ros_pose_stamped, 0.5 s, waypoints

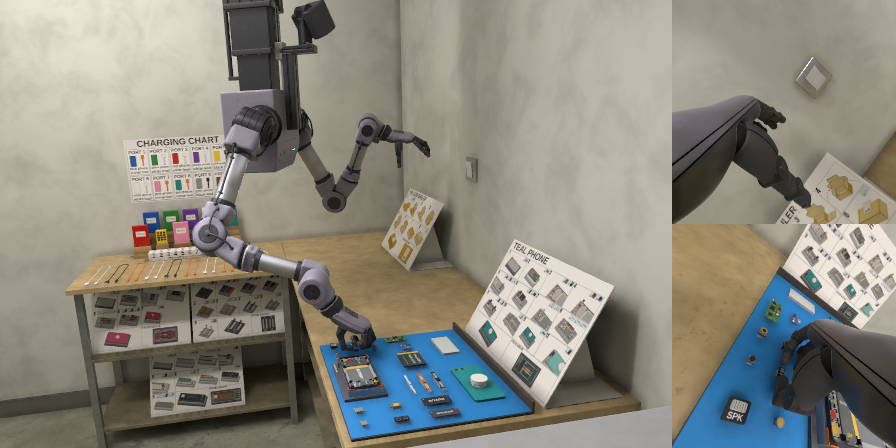R 349 -422 15, 0 0 -100, 98 18 0, 6, tips 16 31 108, 22 62 109, 5 43 75, -11 40 66, -27 37 60. L 480 345 444, 35 24 -91, -93 1 -35, 96, tips 15 12 123, 26 -105 124, 5 -106 125, -16 -106 122, -40 -102 103. Base. Camera 554 -1721 665, -18 96 -22, 98 17 -5
right_pose: {position: {x: 0.3493, y: -0.4222, z: 0.0145}, orientation: {x: -0.640, y: -0.769, z: 0.000, w: 0.001}}
right_gripper: {position: 0.0064}
right_thumb: {thumb_x: 0.0156, thumb_y: 0.0310, thumb_z: 0.1080}
right_index: {index_x: 0.0222, index_y: 0.0615, index_z: 0.1093}
right_middle: {middle_x: 0.0050, middle_y: 0.0434, middle_z: 0.0746}
right_ring: {ring_x: -0.0113, ring_y: 0.0401, ring_z: 0.0662}
right_little: {little_x: -0.0270, little_y: 0.0372, little_z: 0.0597}
left_pose: {position: {x: 0.4802, y: 0.3450, z: 0.4443}, orientation: {x: -0.701, y: 0.679, z: -0.042, w: 0.212}}
left_gripper: {position: 0.0960}
left_thumb: {thumb_x: 0.0150, thumb_y: 0.0120, thumb_z: 0.1231}
left_index: {index_x: 0.0259, index_y: -0.1055, index_z: 0.1244}
left_middle: {middle_x: 0.0050, middle_y: -0.1062, middle_z: 0.1253}
left_ring: {ring_x: -0.0161, ring_y: -0.1063, ring_z: 0.1217}
left_little: {little_x: -0.0397, little_y: -0.1020, little_z: 0.1032}
base: {forward: 0.0000, left: 0.0000, turn_left: 0.000}

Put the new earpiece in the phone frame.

right_pose: {position: {x: 0.3493, y: -0.4222, z: 0.0147}, orientation: {x: -0.640, y: -0.769, z: 0.000, w: 0.001}}
right_gripper: {position: 0.0000}
right_thumb: {thumb_x: 0.0156, thumb_y: 0.0368, thumb_z: 0.1081}
right_index: {index_x: 0.0219, index_y: 0.0531, index_z: 0.1093}
right_middle: {middle_x: 0.0050, middle_y: 0.0435, middle_z: 0.0742}
right_ring: {ring_x: -0.0111, ring_y: 0.0402, ring_z: 0.0657}
right_little: {little_x: -0.0271, little_y: 0.0371, little_z: 0.0597}
left_pose: {position: {x: 0.4801, y: 0.3453, z: 0.4443}, orientation: {x: -0.701, y: 0.679, z: -0.042, w: 0.212}}
left_thumb: {thumb_x: 0.0150, thumb_y: 0.0119, thumb_z: 0.1231}
left_index: {index_x: 0.0259, index_y: -0.1054, index_z: 0.1244}
